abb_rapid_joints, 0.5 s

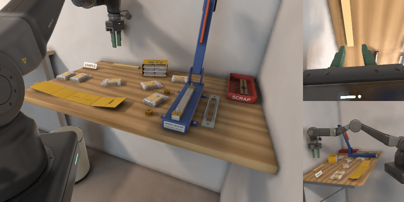R joints -77 72 14 0 93 110, 298 724 127, -1 0 -100, -55 -83 0, 38. Torso joints 470. Base. Camera 291 -281 309, 18 86 -47, 98 -20 1
MoveAbsJ [-76.5,72.1,14.3,0.4,93.3,110.1], vmax, fine, tool0;
g_MoveTo 38.0;
Set_torso [470.1];
Set_base [0.0,0.0,0.0];

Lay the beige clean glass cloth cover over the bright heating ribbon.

MoveAbsJ [-76.1,71.2,28.9,-2.6,72.6,110.2], vmax, fine, tool0;
g_MoveTo 32.0;
Set_base [0.0,-0.1,0.0];
